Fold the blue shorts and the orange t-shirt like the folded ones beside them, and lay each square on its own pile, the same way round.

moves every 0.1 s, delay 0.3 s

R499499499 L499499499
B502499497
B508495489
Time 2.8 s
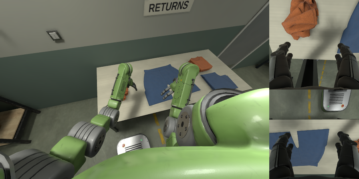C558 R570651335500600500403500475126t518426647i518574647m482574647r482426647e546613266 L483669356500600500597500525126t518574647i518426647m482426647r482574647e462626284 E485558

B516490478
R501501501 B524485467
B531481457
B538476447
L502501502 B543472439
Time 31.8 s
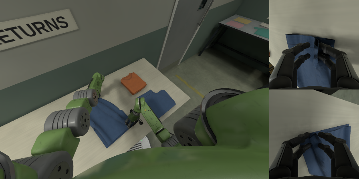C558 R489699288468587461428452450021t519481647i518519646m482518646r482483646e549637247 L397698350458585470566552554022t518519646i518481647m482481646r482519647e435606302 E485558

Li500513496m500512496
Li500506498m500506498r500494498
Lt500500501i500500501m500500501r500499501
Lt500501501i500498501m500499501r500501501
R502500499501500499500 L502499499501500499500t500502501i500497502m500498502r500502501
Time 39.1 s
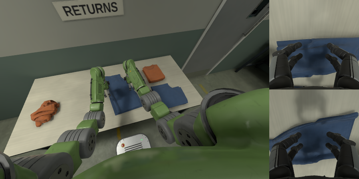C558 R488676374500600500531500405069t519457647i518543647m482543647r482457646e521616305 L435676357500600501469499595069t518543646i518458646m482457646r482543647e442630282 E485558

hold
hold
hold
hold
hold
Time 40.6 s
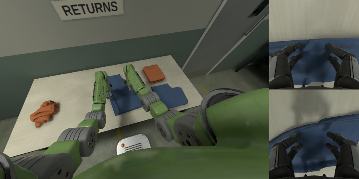C558 R488691373500600499531499405069t519457647i518543647m482543647r482457646e520619304 L438691357500600500469500595069t518543646i518458646m482457646r482543647e444630280 E485558

hold
hold
R500499498
hold
hold
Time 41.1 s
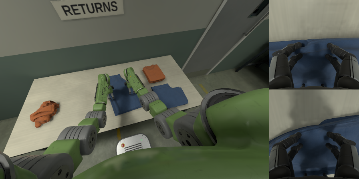C558 R488697374500600500531500405069t519457647i518543647m482543647r482457646e520620305 L439697358500600500469500595069t518543646i518458646m482457646r482543647e444630281 E485558

hold
R501498499
hold
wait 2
R500501498 L500500498
R500503499 L500501499
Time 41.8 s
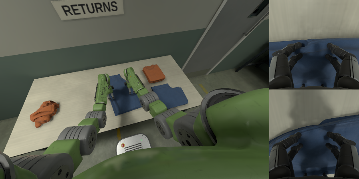C558 R488697374500600500531500405069t519457647i518543647m482543647r482457646e520620304 L439697358500600500469500595069t518543646i518458646m482457646r482543647e444630281 E485558

R500504499 L500501499
R500504499 L500501499
R500504499 L501502499
R501504499 L501502499
R501504499 L500502499
R500504499 L500502498
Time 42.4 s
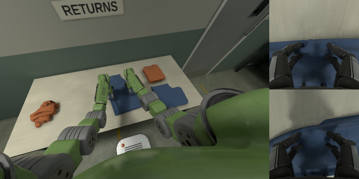C558 R488699374500600500531500405069t519457647i518543647m482543647r482457646e520620305 L439698358500600500469500595069t518543646i518458646m482457646r482543647e444630281 E485558

R500504499 L500502498
R501504498 L500502499
R501504498
R500504499 L500500499
R500504499 L500501499
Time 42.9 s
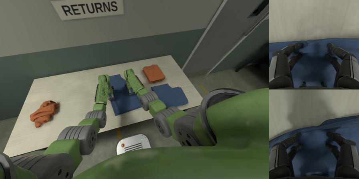C558 R488701374500600500531500405069t519457647i518543647m482543647r482457646e520621305 L439699358500600500469500595069t518543646i518458646m482457646r482543647e444630281 E485558

R501505498 L500502499
L500503499
L500503499
R501504498 L500503500
L501503500
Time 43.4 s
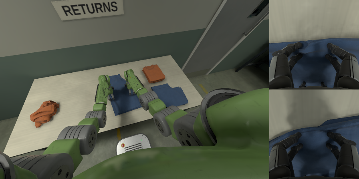C558 R487702375500600500531500405070t519457647i518543646m482543646r482457646e519620307 L439700358500600500469500595069t518543646i518458646m482457646r482543647e444630282 E485558

Rt500499500 L501502499
Rm500499501r500499501 L500502499
R501503497i500499501 L500503499
L500503499
Rt499499500r500499500 L500503499
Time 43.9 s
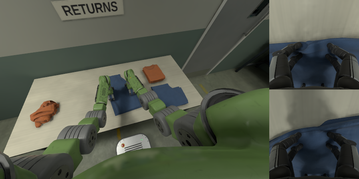C558 R488702375500600500531500405070t519458647i518544646m482544646r482458646e519620307 L439702358500600500469500595070t518543646i518458646m482457646r482543646e444629282 E485558

R500504498r500499500
R500505498
Lm500500501
Rt500499500 Lt500500501
Lr500501501
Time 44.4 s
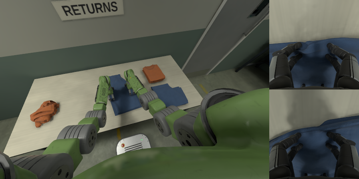C558 R487702375500600500531500405070t518457647i518543647m482543647r482457647e519620307 L439702359500600500469500595069t518543646i518457646m482457646r482542646e444629282 E485558

Rt501499500
hold
R501504498r500498500 Lt500501500r500502500
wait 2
Rt500504500i500494500m500494500r500505500 Lt500497499i500505500m500505500r500496500
R500505498t500514498i500480497m500480497r500520497 Lt500489498i500516498m500516498r500484498
Rt500523496i500467493m500467493r500533493 Lt500481497i500527495m500527495r500473495
Rt500522495i500469492m500469492r500531492 Lt500483497i500523495m500525495r500475495
Rt500512497i500482495m500482495r500518495 Lt500491498i500512497m500515497r500486497
Rt500497502i500504502m500504502r500496502 Lt500503501i500495502m500498501r500503501
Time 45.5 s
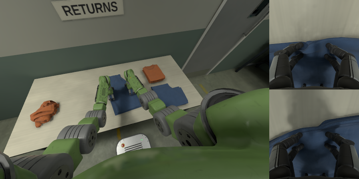C558 R487703374500600500531500405044t519469645i518528645m482528645r482472645e519620307 L439703359500600500469500595046t518533645i518471645m482468645r482531645e444629282 E485558

Rt500485504i500522506m500521506r500479506 Lt500512503i500482505m500484504r500517504
Rt500482504i500526506m500525506r500476506 Lt500514503i500480504m500481504r500520504
Rt500483503i500524504m500524504r500477504 Lt500512502m500482503r500519503
Rt500488501i500519501m500519501r500482501 Lt500509500i500491500m500486501r500515501
Ri500515501m500515501r500486501 Lt500506500m500489500r500511500
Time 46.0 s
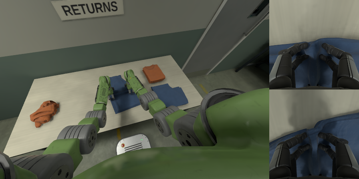C558 R487703374500600500531500405035t519472645i518523644m482523644r482476644e519621306 L439703358500600500469499595043t518531646i518472646m482473645r482527645e444630282 E485558

Ri500512500m500512500r500489500 L500503499i500498500m500490500r500508500
Rt500503500i500500501m500500501r500501500 Lt500497500i500506500m500504500r500496500
R502505496t500504500i500496500m500497500r500504500 Lt500483498i500523496m500524496r500476496
Rt500505500m500496500r500505500 Lt500471493i500540488m500541488r500459488
R502505497t500505500i500493500m500493500r500507500 L500503498t500467489i500542482m500545482r500455482
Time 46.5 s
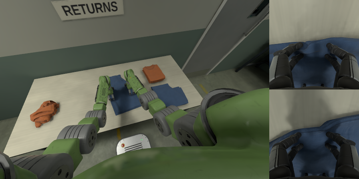C558 R487702375500600500531500405068t519457647i518541646m482541646r482458647e519620307 L439703359500600501469500595064t518541646i518461646m482460646r482541646e444629282 E485558

Rt500518497i500474495m500474495r500526495 Lt500477493i500526490m500529489r500471489
Rt500529491i500458486m500459486r500541486 L500501499t500491499i500508500m500511499r500489499
Rt500527492i500462487m500464487r500536487 L500502499t500497501i500500503m500504502r500497502
R501503498t500515496i500482495m500483495r500517495 L500503498t500499502i500498503m500502502r500499502
R501501499t500503502i500499503m500495501r500505501 Lt500500502i500497503m500501502r500500502
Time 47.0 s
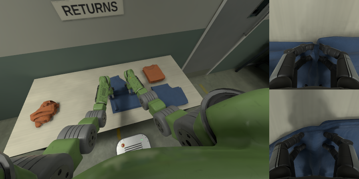C558 R487703375500600500531500405041t519470646i518527645m482526645r482474645e519620307 L439703359500600500469500595006t518515642i518493639m482491640r482510640e444629282 E485558

R501503499t500500503i500502504m500499503r500501503 Lt500501502i500497503m500499502r500502502
Rt500499502i500503503m500500502r500500502 Li500497502m500499502r500502502
Rt500499502i500503503m500501502r500499502
R501505498t500497502i500504502m500503502r500497502 Lt500502501i500497501m500497502r500503502
Rt500491502i500512503m500510503r500490503 Lt500508501i500489502m500489502r500510502
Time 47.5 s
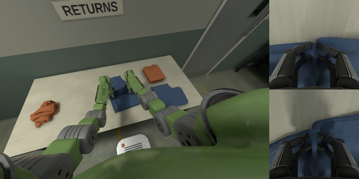C558 R487703375500600501531501405009t519485644i518510642m482512643r482487643e519621307 L439703359500600501469499595012t518516645i518488644m482489644r482513644e444629283 E485558

Rt500483502i500520503m500519503r500482503 Lt500515501i500481502m500480502r500518502
Rt500482502i500521503m500521503r500480503 L500503498t500516501i500481501m500478502r500520502
R501505497t500484501i500521502m500520502r500481502 Lt500515501m500479501r500519501
Rt500489501i500518502m500517502r500484502 Lt500511501i500491500m500483501r500516501
R502505497t499492501i500516502m500515502r500487501 Lt500508501i500494500m500486501r500513501
R502505497i500513502r500489501 Lm500488501r500511501
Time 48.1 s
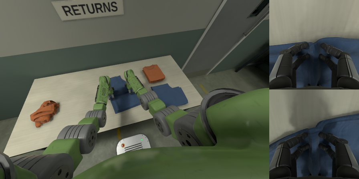C558 R487703375499600501531501405034t519472646i518523645m482523645r482476645e519620307 L439703359500600501469499595039t518528646i518473646m482476645r482524646e444629283 E485558

Rt500499500i500502501m500502501r500498501 Lt500501500i500501500m500499501r500501501
Rt500513498i500482497m500482497r500519497 Lt500487498i500519497m500518498r500482497
R502505496t500527493i500464488m500464488r500538488 Lt500474493i500536488m500535489r500465489
Rt500536487i500452478m500452478r500549477 Lt500465487i500547478m500547478r500453478
Rt500529489i500463482m500463482r500538481 Lt500473489i500534483m500537482r500464482
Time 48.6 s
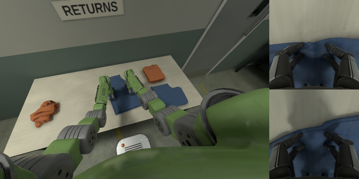C558 R487703375500600500531500405057t518462647i518535646m482535646r482463646e519620307 L439703359500600501469499595056t518537646i518465646m482465646r482534646e444629282 E485558

Rt500513496i500484495m500479492r500521492 L500501499t500486496i500515495m500518494r500481493
R501501498t500506500i500492500m500488498r500513498 L500502498t500492500i500506501m500509500r500490499
R501503498t500502501i500497502m500494500r500507500 Lt500497502i500501503m500503502r500496502
Rt500500502i500500502m500496501r500504501 Lt500499501i500499502m500501501r500498501
R501505499t500499501i500502502m500498501r500502501 L500504498t501499501i500499502m500500501r500499501
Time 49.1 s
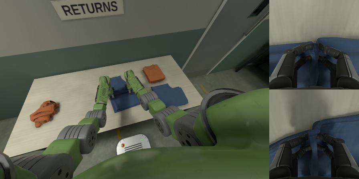C558 R488704374500600500531500405005t518486642i518507640m482511641r482489641e519621306 L439703358500600500469500595007t518515642i518493640m482491641r482510641e444629282 E485558

Rt500498501i500503502m500500501r500501501 Lt501500501i500498502m500500502r500500501
Rt500498501i500503502m500501501r500500501 Lt500501501i500497502m500498502r500502502
Rt500497502i500504503m500502502r500499502 Lt500502501i500497502m500497502r500503502
R501505498t500494502i500509503m500507502r500493502 L500503498t500506501i500492502m500492502r500508502
Rt500490502i500515503m500513503r500487503 Lt500510502i500487502m500486502r500514502
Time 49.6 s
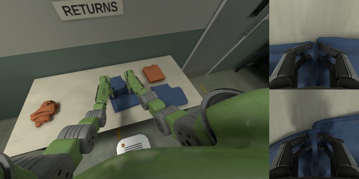C558 R487703375499600501531501405010t518484644i518510643m482512644r482488644e519621307 L439703359500600501469499595011t518515645i518488644m482489644r482511644e444629283 E485558

R501505497t500489502i500516503m500514503r500486503 Lt500511501i500487501m500485502r500515502
Rt500490502i500516502m500515502r500486502 Lt500510502i500489501m500485502r500514502
R501505497t500492501i500515502m500513502r500487502 L500503498t500509501m500487501r500512501
Rt500494501i500513502m500512502r500488502 Lt500507501i500495500m500489501r500511501
Rt500495501i500511502m500510502 Lm500490501r500510501
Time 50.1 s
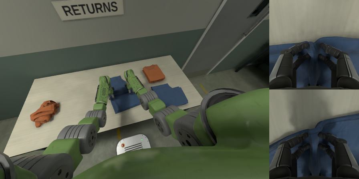C558 R487703375499600501531501405030t518475646i518521645m482522645r482478646e519620307 L439703359500600501469499595034t518525646i518475646m482478645r482522646e444629283 E485558

R502505497t500503499i500498500m500497500r500504499 Lt500497500i500505499m500503500r500497500
Rt500516495i500479494m500478494r500522493 L500503498t500484496i500523493m500521494r500478494
Rt500528490i500463485m500462484r500538484 Lt500472490i500538484m500537485r500462485
Rt500531486i500458478m500458477r500541478 Lt500469486i500541478m500541479r500458478
Rt500521491i500473486m500471485r500528486 L500501499t500479491i500526487m500527487r500474487
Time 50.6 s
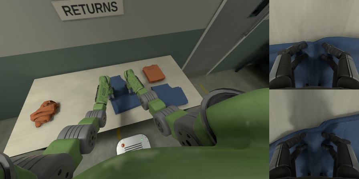C558 R487703375499600500531500405040t518471646i518527646m482527646r482473646e519620307 L439703359500600501469499595039t518528646i518473646m482473645r482527646e444629282 E485558

R501502498t500513496i500483493m500479491r500520492 Lt500487496i500516494m500518494r500483494
R501503498t500506500i500490498m500487497r500512498 L500502498t500493499i500508499m500509499r500491499
Rt500502501i500495500m500493499r500507500 Lt500496500i500504500m500505500r500495500
R501505498t500501501i500498501m500495500r500504500 Lt500497500i500502500m500502500r500497500
Rt500500501i500500501m500497500r500502500 Lt500499501i500501501m500501501r500499501
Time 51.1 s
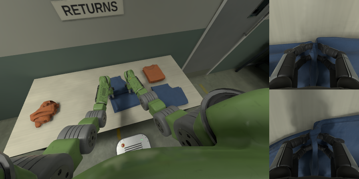C558 R487703374500600500531500405005t518488643i518510642m482512643r482489642e519621307 L439703359500600501469499595007t518514644i518491642m482490643r482510643e444629282 E485558

R501505498t500499501i500500501m500498500r500501500 Li500500501m500500501r500500501
Rt500496502i500504502m500502502r500497502 Lt500502501i500496502m500496502r500504502
Rt500493502i500509503m500507503r500492503 Lt500506501i500492502m500492502r500509502
Rt500492502i500510503m500508503r500491503 Lt500507501i500491502m500491502r500510502
R501505497t500493502i500510503m500509502r500491502 Lt500507501i500492501m500490502r500510502
Rt500494502i500510503m500509502r500491502 L500503498t500506502i500494501m500491502r500510502
Rt500498501i500504502m500503502r500497502 Lt500500501i500503500m500501501r500499501
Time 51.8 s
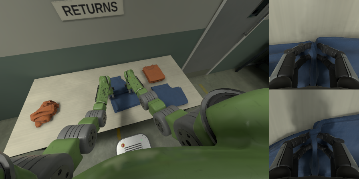C558 R487703375500600501531501405013t518484645i518513644m482514645r482486645e519620307 L439703359500600501469499595016t518516645i518484646m482486645r482514645e444629283 E485558

R502505498t500504499i500495499m500494499r500506499 Lt500491498i500515496m500513497r500487497
Rt500511496i500486495m500484495r500516495 Lt500482494i500528489m500525490r500475490
Rt500515494i500479492m500478491r500522491 Lt500479491i500530485m500529486r500472486
R501503498t500520491i500473486m500472485r500528485 L500502498t500484493i500522489m500522489r500478489
Rt500516493i500478489m500475488r500524488 Lt500489496i500515494m500516494r500485494
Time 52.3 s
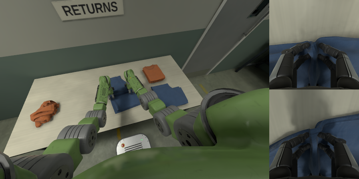C558 R487703375500600500531501405017t518482646i518515645m482516645r482484645e519620307 L439703359500600501469499595014t518516645i518486645m482487645r482512645e444629283 E485558

R501503498t500523488i500468480m500465479r500534479 L500503498t500484492i500523488m500523488r500477488
Rt500523488i500467479m500465478r500534479 Lt500482492i500525487m500525487r500475487
R501504498t500522488i500468480m500466479
R501504498t500521489i500469481m500468481r500532481 Lt500483493i500523488m500524488r500477488
Rt500520490i500471483m500469482r500531483 Lt500484493m500523489r500478489
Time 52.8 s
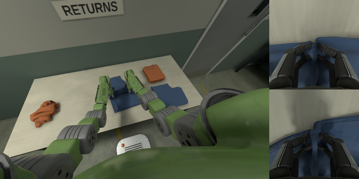C558 R487703374500600500531500405004t518489643i518509643m482510643r482489643e519621307 L439703359500600501469499595007t518513644i518490644m482490644r482510644e444629282 E485558

Rt500519491i500472484m500470483r500530484 Lt500485493i500521489m500522489r500479489
R501505498t500523487i500466478m500464477r500536478 Lt500477487i500532480m500532480r500468480
Rt500525486i500464476m500463475r500537476 Lt500473484i500536475m500537475r500464475
Rt500525485i500464475m500462474r500537475 Lt500472484i500537474m500538474r500463474
R501504498
Li500537474
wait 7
R501497498 L499497497
R501490498 L499490497
R501485498 L499485498r500462474
R501482499 L500483498
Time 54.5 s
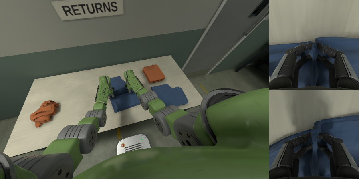C558 R487703375500600500531500405004t518490643i518509643m482510644r482490643e519620307 L439703359500600500469499595005t518512644i518491644m482490644r482509644e444629282 E485558

R502482498 L500482498
R501482499 L500482498
R501483499 L499483499
R501482500 L499483500
R501483500 L499484499
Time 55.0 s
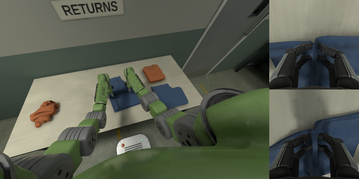C558 R488695373500600500531500405004t518490643i518509643m482510644r482490644e520620304 L439695358500600500469500595005t518512644i518491644m482490644r482509644e444630280 E485558

R501483499 L500484499
R501482499 L500483499
R501483499 L499483498499500500500
R501483499 L499483498
R501483500500500499500 L499483499
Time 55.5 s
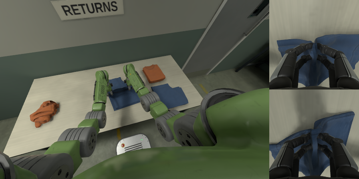C558 R488686374500600500531500405004t518490643i518509643m482510644r482490644e521619303 L439686358500600500469500595005t518512644i518491644m482490644r482509644e444629280 E485558

R501483500 L499483499
R501483500 L499483499
R502482499 L499483498
R502483499 L499484498
R502489500 L499489499
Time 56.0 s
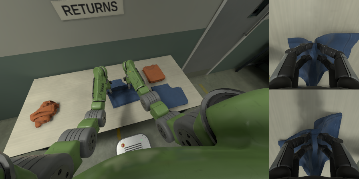C558 R488678374500600500531500405004t518490643i518509643m482510644r482490644e521616303 L439678358500600500469500595005t518512644i518491644m482490644r482509644e444628282 E485558

hold
hold
hold
hold
hold
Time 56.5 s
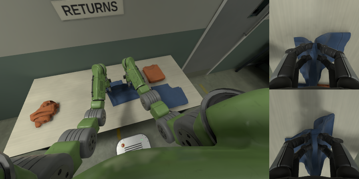C558 R488673374500600500531500405004t518490643i518509643m482510644r482490644e520614304 L439673358500600499469501595005t518512644i518491644m482490644r482509644e444627283 E485558

hold
hold
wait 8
R502490497501500500500 L499490497501500500500
R502481495503501501500 L500481496502500501500
R502476494503501501500 L500476496503501501500
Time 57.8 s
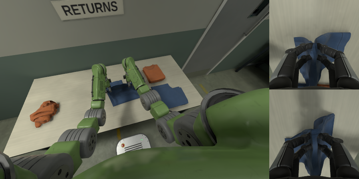C558 R488673374500600500531499405004t518490643i518509643m482510644r482490644e520614304 L439673358500600499469501595005t518512644i518491644m482490644r482509644e444627283 E485558

R503476494503501501500 L501476496503501501500
R502476495503501501500 L500476496503501501500
R502477495503501500500 L500477496503501501500
R502477495503501500500 L500477497503501502500
R502477495503501501500 L501476497502501502500
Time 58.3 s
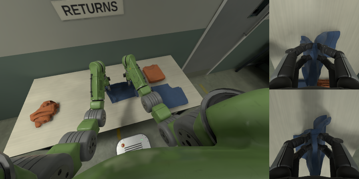C558 R489662372498600505530505405004t518490643i518509643m482510644r482490644e522613300 L439662357500600504470496595005t518512645i518491644m482491644r482509644e444627282 E485558

R502476495503501501500 L501476496502501501500i500537474
R502476495503501501500 L501476496503502501500
R501476494503501500500m500462475 L501476496503502501500t501472483
R501476494502502500500 L501476496503501501500m500538474
R502477494502502501500 L501476496503501501500t500472483
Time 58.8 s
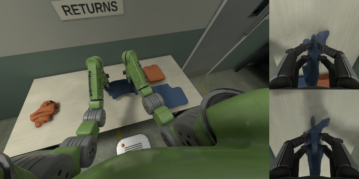C558 R489650369497599510528511404004t518490643i518509643m482510644r482490644e523611296 L440650356498599510472490596005t518512645i518491644m482491644r482509644e445623280 E485558

R502478495503501501500 L501478496502501501500
R501486497r500538474 L501486497
hold
L500499499
hold
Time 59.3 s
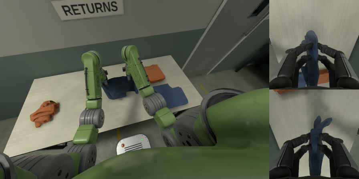C558 R489639368496599515526515405004t518490643i518509643m482510644r482489644e524607295 L440639355496599514474486596005t518512645i518491644m482491644r482510644e445615279 E485558

hold
R501498498 L500498498
R501494497e500494500 L500494498e500496500
R501487498e500487500 L500487498e500488501
R500479499e500480501 L500479498e500481501
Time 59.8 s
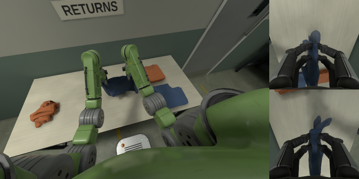C558 R489640368496599514526515404004t518490643i518509643m482510644r482489644e524607295 L440640355497599513474486596005t518512645i518491644m482491644r482510644e445615278 E485558

R500476499e499477502 L500476498e500477501
R501477499e500477501 L500476499e500478501
R501483498e500483501 L500482499e500483501
R501491499 L500490499
hold
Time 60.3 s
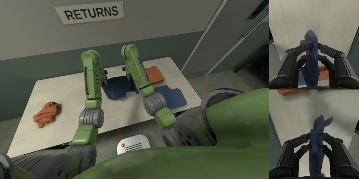C558 R489639368496599514526515404004t518490643i518509643m482510644r482489644e523608295 L440639355497599514474486596005t518512645i518491644m482491644r482510644e445616278 E485558

hold
R500498499
hold
hold
hold
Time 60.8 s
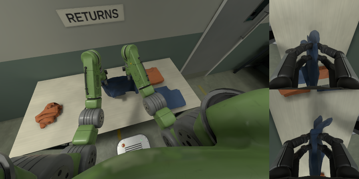C558 R489640368496599514526515404004t518490643i518509643m482510644r482489644e524607294 L440639355497599514474486596005t518512645i518491644m482491644r482510644e445614278 E485558

hold
hold
hold
hold
hold
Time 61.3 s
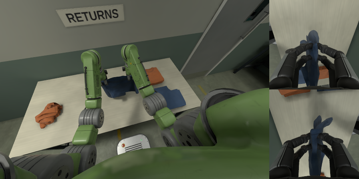C558 R489639368496599514526515404004t518490643i518509643m482510644r482489644e524607295 L440639355497599514474486596005t518512645i518491644m482491644r482510644e445615279 E485558

B500496500
L501499498 B500489500
B500480500
B500473500
B500466500
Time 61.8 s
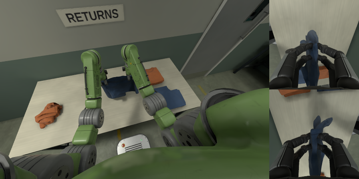C558 R490639368497599514526515404004t518490643i518509643m482510644r482489644e525607295 L441639355497599514474486596005t518512645i518491644m482491644r482510644e447615279 E485558

B500460500
L502498499 B500454500
R501498498 B500449500
B500444500
L501498499501500501500 B500441500
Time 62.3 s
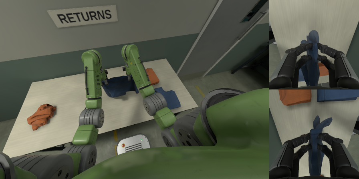C558 R490639368496599514526515404004t518490643i518509643m482510644r482489644e524607295 L441639355497599514474486596005t518512645i518491644m482491644r482510644e446615279 E485558

L502498499 B500438500
B500436500
B500435500
B500435500
B500436500
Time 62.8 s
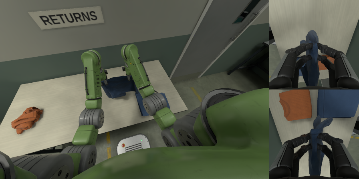C558 R490639368496599514526515404004t518490643i518509643m482510644r482489644e524607295 L440639355496599514474485596005t518512645i518491644m482491644r482510644e446615278 E485558

B500437500
B500440500
B500444500
B500449500
B500454500
